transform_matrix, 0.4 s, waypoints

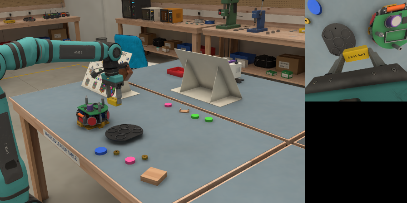R 562 126 156, 0 -1 -100, -13 99 -1, 69. Base. Camera -100 -1189 670, 52 78 -34, 82 -56 -4
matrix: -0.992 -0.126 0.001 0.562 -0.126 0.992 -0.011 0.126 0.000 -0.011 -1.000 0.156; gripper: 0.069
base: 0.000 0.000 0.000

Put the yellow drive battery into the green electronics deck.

matrix: -0.997 -0.072 -0.001 0.537 -0.072 0.997 -0.004 0.261 0.002 -0.003 -1.000 0.169; gripper: 0.059
